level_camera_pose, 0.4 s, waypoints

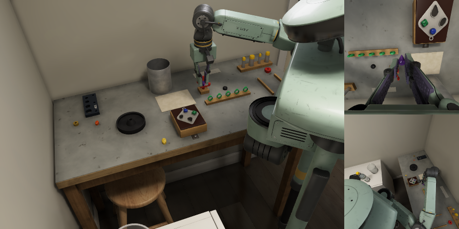R 78 644 955, 0 100 1, -97 0 -24, 15. Base. Camera 1593, -4 65 76, 100 6 0
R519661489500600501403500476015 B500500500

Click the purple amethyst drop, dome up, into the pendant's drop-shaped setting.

R508664461500600500404500472000
